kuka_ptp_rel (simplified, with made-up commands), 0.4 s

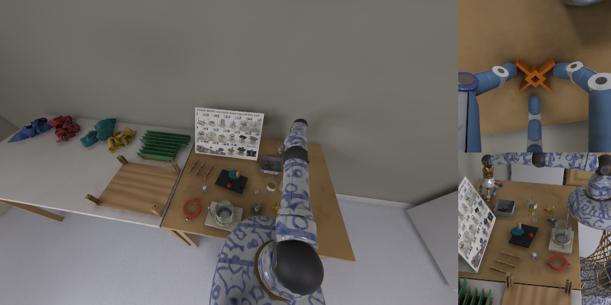R joints 6 86 -32 28 35 66 -64, 711 -154 16, 7 -1 -100, 74 67 4, 51, tips 0 -33 146, 29 17 146, -29 17 146. Torso joints 593. Base. Camera 16 160 813, 63 7 -77, 11 -99 0

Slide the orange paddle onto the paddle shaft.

PTP_REL {A1 -0.10, A2 -0.36, A3 0.04, A4 0.53, A5 -0.01, A6 -0.12, A7 -0.17}
GRIP(39.0)
SET_thumb({thumb_x 0.0, thumb_y 6.8, thumb_z -0.1})
SET_index({index_x -6.3, index_y -3.7, index_z 0.6})
SET_middle({middle_x 5.5, middle_y -3.0, middle_z 0.5})
